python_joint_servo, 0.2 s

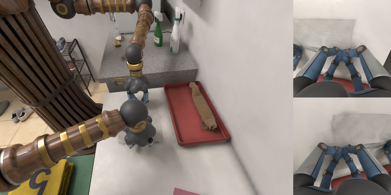R joints 47 80 -96 96 92 -80 -19, 685 -190 835, -9 21 -97, 40 90 16, 3, tips 0 -12 173, 9 -1 172, 0 11 173, -10 -1 172. L joints 32 88 -104 113 79 -65 60, 606 -11 836, 9 -21 -97, -92 37 -16, 3, tips 0 13 173, 10 1 172, 0 -10 172, -11 -1 173. Torso joints 253. Base. Camera 834 -444 1419, -26 62 -74, 94 33 -5
right.servo_j([0.826, 1.404, -1.668, 1.683, 1.598, -1.388, -0.327])
right.gripper.move(0.003)
right.move_thumb(0.000, -0.012, 0.173)
right.move_index(0.009, -0.001, 0.172)
right.move_middle(0.000, 0.011, 0.173)
right.move_ring(-0.010, -0.001, 0.172)
left.servo_j([0.559, 1.532, -1.813, 1.972, 1.374, -1.137, 1.054])
left.gripper.move(0.003)
left.move_thumb(0.000, 0.013, 0.173)
left.move_index(0.010, 0.001, 0.172)
left.move_middle(0.000, -0.010, 0.172)
left.move_ring(-0.011, -0.001, 0.173)
torso.move(0.253)
base.move(0.000, 0.000, 0.000)

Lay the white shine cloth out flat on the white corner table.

right.servo_j([0.827, 1.402, -1.669, 1.678, 1.597, -1.387, -0.332])
right.gripper.move(0.000)
right.move_thumb(0.000, -0.005, 0.168)
right.move_index(-0.005, 0.000, 0.162)
right.move_middle(0.000, -0.005, 0.162)
right.move_ring(0.004, 0.000, 0.163)
left.servo_j([0.562, 1.531, -1.815, 1.974, 1.372, -1.136, 1.054])
left.gripper.move(0.000)
left.move_thumb(0.000, 0.005, 0.169)
left.move_index(-0.005, 0.000, 0.163)
left.move_middle(0.000, 0.006, 0.163)
left.move_ring(0.005, 0.000, 0.163)
